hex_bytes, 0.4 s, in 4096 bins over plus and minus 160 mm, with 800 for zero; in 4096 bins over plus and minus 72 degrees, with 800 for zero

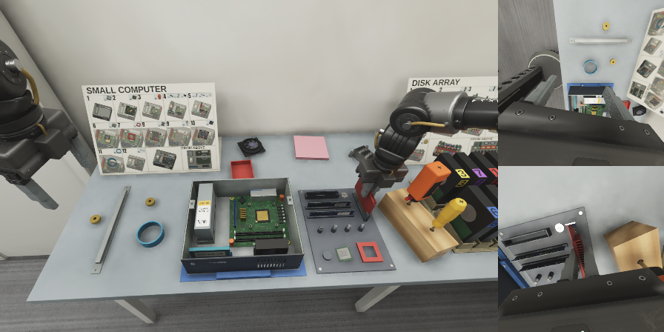R 353 582 435, 0 100 0, 100 0 4, 12. L -330 344 284, 0 100 0, 18 0 98, 87. Base. Head -3 47. Camera 650, 0 73 68, 100 0 0

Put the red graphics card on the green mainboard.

7DF5E25A4800800800FF380080080080080080034C800800800800800
